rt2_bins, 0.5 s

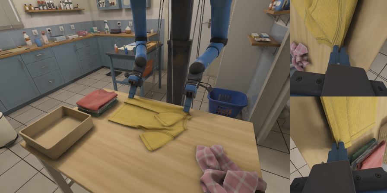R 348 -150 830, 65 0 -76, 76 0 65, 4. L 346 188 830, 64 0 -77, -77 0 -64, 4. Base. Camera 951 287 1284, -74 -42 -53, -46 89 -5

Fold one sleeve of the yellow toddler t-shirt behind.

0 125 128 127 128 128 128 255 125 128 127 128 128 128 255 128 128 128
